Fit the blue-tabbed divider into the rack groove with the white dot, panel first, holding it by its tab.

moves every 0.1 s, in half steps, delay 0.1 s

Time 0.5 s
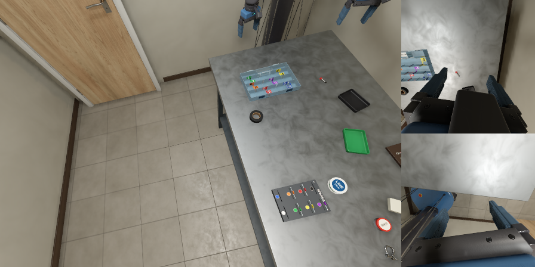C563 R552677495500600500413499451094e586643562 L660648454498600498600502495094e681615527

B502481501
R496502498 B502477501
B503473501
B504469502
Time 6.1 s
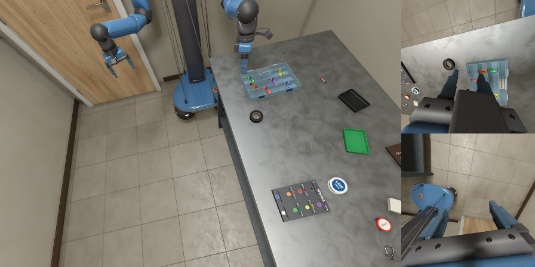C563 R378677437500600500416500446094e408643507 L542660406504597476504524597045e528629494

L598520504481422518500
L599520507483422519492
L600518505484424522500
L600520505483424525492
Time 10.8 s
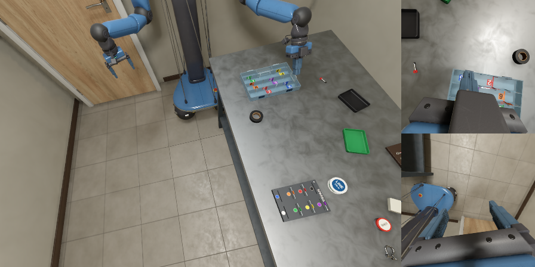C563 R378677437500600500416500446094e408643507 L601676409511586450402500479000e548630503

B501485500
B502473500
B503464499
B504456499
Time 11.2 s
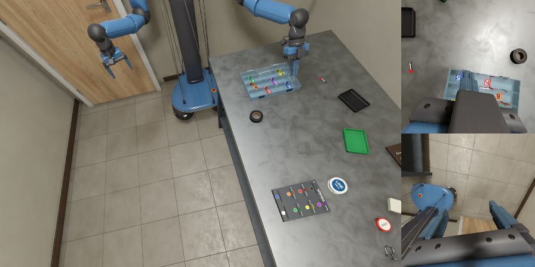C563 R369677435499600499416499446094e398643504 L591676406510586449402499479000e538630500

L491496496501500498500 B504449499
B505444499
B505442500
B505441500
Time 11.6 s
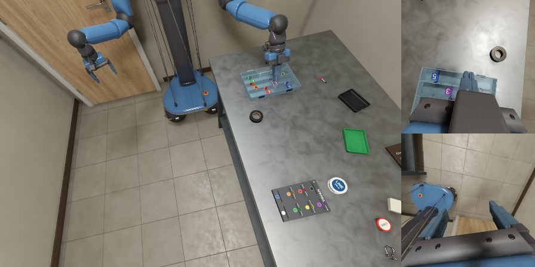C563 R347677429500600500416500446094e375643498 L570676399511586450402500480000e515630493

B505443499
L499498502 B505445499
B504451499
B504458499
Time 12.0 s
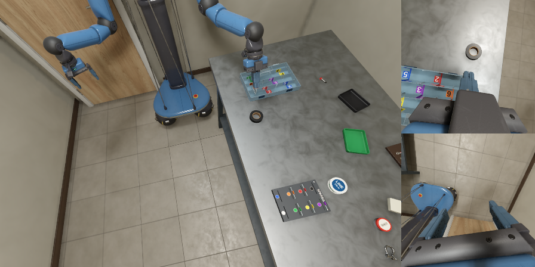C563 R322677421500600500416500446094e351643491 L545675391511586450402500480000e491630486

B503467500
B502476500
B501487500
L507502503
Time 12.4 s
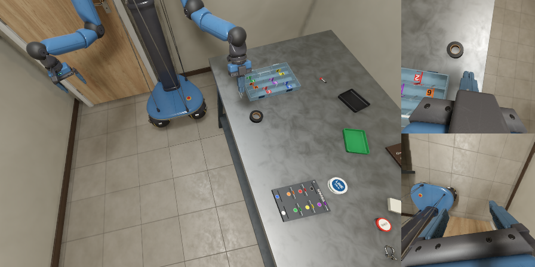C563 R309678418500600500416500446094e340643488 L531675387511586450402501480000e480630483

B502501500
B504501500
B507500500
B509499500
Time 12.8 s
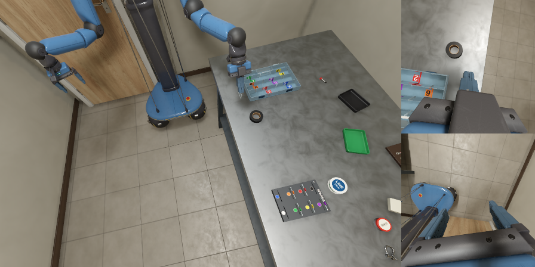C563 R311677417500600499416499446094e341643486 L533676387510586450402500480000e481630481

B511499500
B513500500
B515500500
B517500500
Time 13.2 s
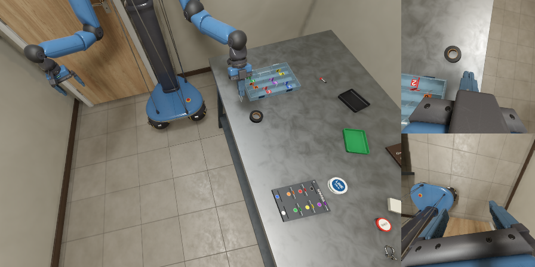C563 R310677411500600500416500446094e342643480 L533675381511586450402500480000e482630475

B519500500
B521500500
B523500499
B525500499
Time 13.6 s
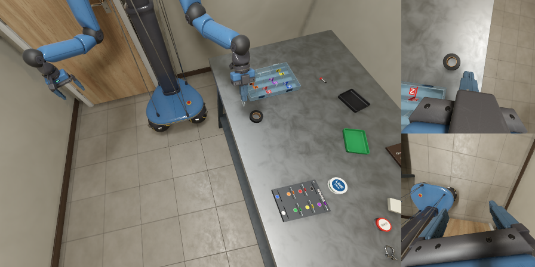C563 R313677403500600500416500446094e344643471 L535676373510586450402500480000e484630466

B527500500
B528500500
B529500500
B531500500
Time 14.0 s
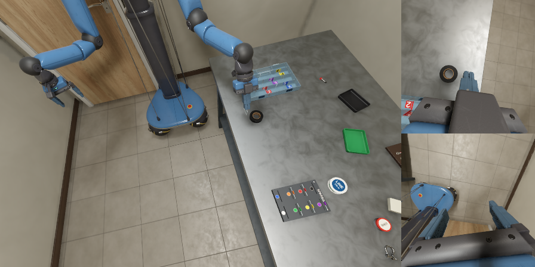C563 R315677390500600500416500446094e346643459 L538676359510586450402500480000e486630454

B533500500
B533500500
B534500500
B535500500
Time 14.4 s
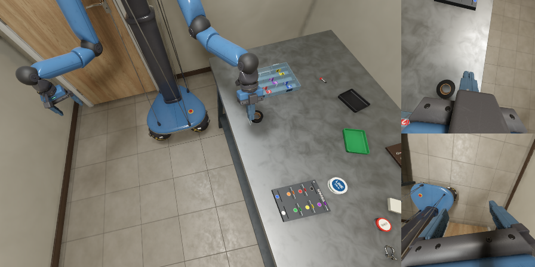C563 R318677375500600500416500446094e349643445 L541676344510586450402500480000e489630440

B537500500
B537500499
B537500499
B538500500
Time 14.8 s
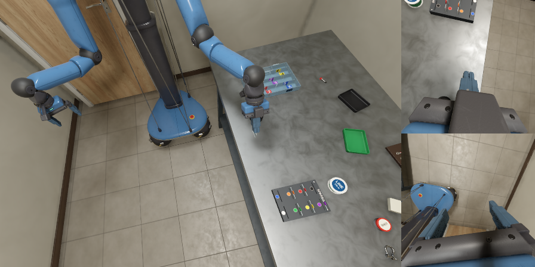C563 R321677361500600500416500446094e352643429 L543676330510586450402500480000e492630423

B538500500
B538500500
B538500500
B539500500
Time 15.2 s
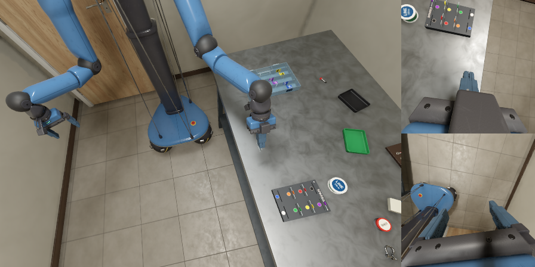C563 R324677344500600500416500446094e356643412 L547676313510586450402500480000e496630407

B538500500
B537500500
B537500499
B536500499
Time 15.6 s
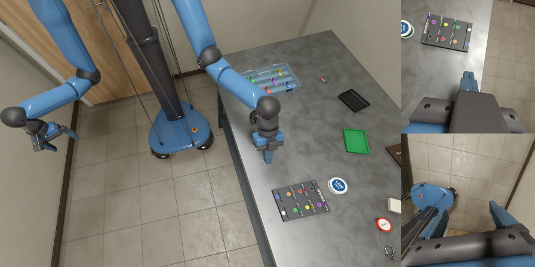C563 R328677326500600500416500447094e359643395 L550676294510586450402500480000e499630390

B535500500
B534500500
B534500500
B533500500
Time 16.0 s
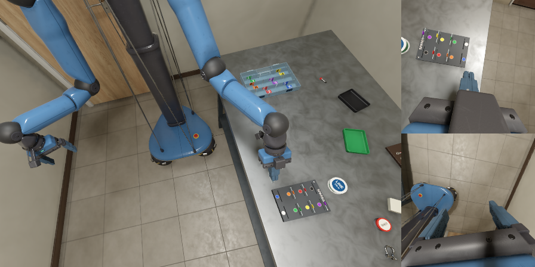C563 R330677313500600500415500447094e362643380 L553676281510586450402500480000e502630375

B531500500
B529500500
B528500500
B527500500
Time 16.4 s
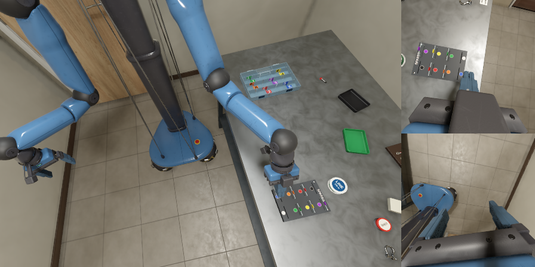C563 R333677298500600500415500447094e364643367 L556676266510586450402500480000e504630362

B525500500
B523500500
B521500500
B519500500
